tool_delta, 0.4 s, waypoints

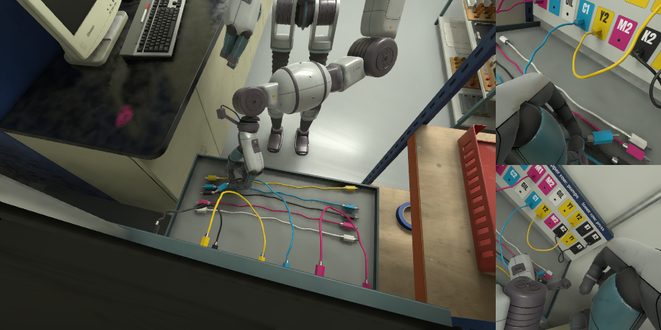R -62 406 513, -31 95 0, -25 -8 -97, 17, tips 24 32 134, 25 84 135, 9 54 93. L -100 701 311, -57 74 -35, -64 -14 75, 0, tips 25 -50 134, 28 -66 136, 9 -56 78. Base. Camera 1539, -7 88 46, 100 7 0

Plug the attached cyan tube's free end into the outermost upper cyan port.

R500500500500500500501t500499500i500501501m500500499 L501500500501501500500t504474482i506525481m500500500 B500500500
